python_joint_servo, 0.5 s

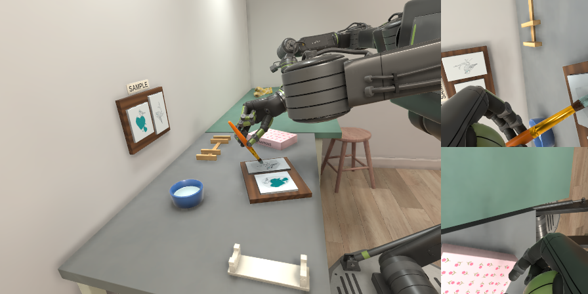R joints 69 91 -71 114 -64 80 -10, 362 -342 119, 50 64 -59, -71 -8 -70, 8, tips 15 30 125, 16 63 125, 7 44 75, -10 40 66, -22 39 59. L joints 81 -2 -98 99 23 -111 42, 480 -26 110, 42 70 -57, -86 52 1, 8, tips 15 -34 125, 23 -56 125, 6 -57 125, -10 -43 56, -22 -42 51. Torso joints 282. Base. Camera 433 568 341, 18 -91 -38, -98 -15 -11
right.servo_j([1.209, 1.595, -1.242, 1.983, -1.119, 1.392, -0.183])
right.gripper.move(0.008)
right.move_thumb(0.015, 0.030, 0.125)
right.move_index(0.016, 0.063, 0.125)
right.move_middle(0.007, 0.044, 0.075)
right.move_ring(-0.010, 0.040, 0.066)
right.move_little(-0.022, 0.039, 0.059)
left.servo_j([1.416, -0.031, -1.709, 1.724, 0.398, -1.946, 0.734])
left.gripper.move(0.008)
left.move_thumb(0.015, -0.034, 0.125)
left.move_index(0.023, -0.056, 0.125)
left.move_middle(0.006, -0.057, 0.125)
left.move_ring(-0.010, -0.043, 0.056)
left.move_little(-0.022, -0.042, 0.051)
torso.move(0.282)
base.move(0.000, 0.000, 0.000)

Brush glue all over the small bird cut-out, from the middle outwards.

right.servo_j([1.211, 1.595, -1.240, 1.984, -1.118, 1.395, -0.180])
right.move_thumb(0.015, 0.030, 0.124)
right.move_index(0.015, 0.064, 0.125)
right.move_middle(0.006, 0.044, 0.075)
right.move_little(-0.021, 0.039, 0.059)
left.servo_j([1.395, -0.014, -1.655, 1.762, 0.366, -1.985, 0.687])
left.gripper.move(0.000)
left.move_thumb(0.017, -0.051, 0.119)
left.move_index(0.022, -0.047, 0.121)
left.move_middle(0.006, -0.051, 0.122)
